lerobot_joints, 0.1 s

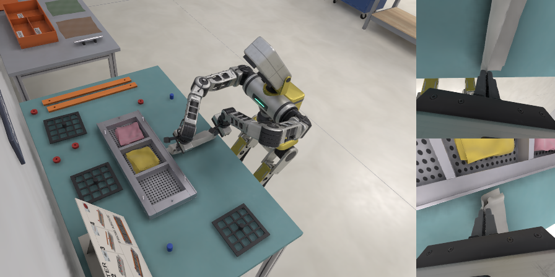R joints 98 -2 -104 52 93 -101 51, 537 -57 62, 0 -36 -93, 1 -93 36, 3. L joints 116 15 -111 118 -76 46 -84, 314 -61 61, 0 -36 -93, 1 -93 36, 3. Torso joints 350. Base. Camera 1074 847 1267, -42 -54 -73, -84 53 9
{"right_j1.pos": 98.4, "right_j2.pos": -1.6, "right_j3.pos": -104.4, "right_j4.pos": 51.9, "right_j5.pos": 92.6, "right_j6.pos": -100.6, "right_j7.pos": 50.8, "right_grip.pos": 3, "left_j1.pos": 115.6, "left_j2.pos": 15.3, "left_j3.pos": -111.3, "left_j4.pos": 118.0, "left_j5.pos": -75.6, "left_j6.pos": 45.8, "left_j7.pos": -83.6, "left_grip.pos": 2, "t1.pos": 350.0, "forward.pos": 0.0, "left.pos": 0.0, "turn_left.pos": 0.0}

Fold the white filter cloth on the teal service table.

{"right_j1.pos": 96.9, "right_j2.pos": -5.6, "right_j3.pos": -105.5, "right_j4.pos": 47.8, "right_j5.pos": 91.3, "right_j6.pos": -100.9, "right_j7.pos": 50.7, "right_grip.pos": 5, "left_j1.pos": 114.5, "left_j2.pos": 18.5, "left_j3.pos": -113.5, "left_j4.pos": 121.0, "left_j5.pos": -79.7, "left_j6.pos": 42.6, "left_j7.pos": -83.0, "left_grip.pos": 2, "t1.pos": 349.9, "forward.pos": 0.1, "left.pos": 0.0, "turn_left.pos": 0.0}
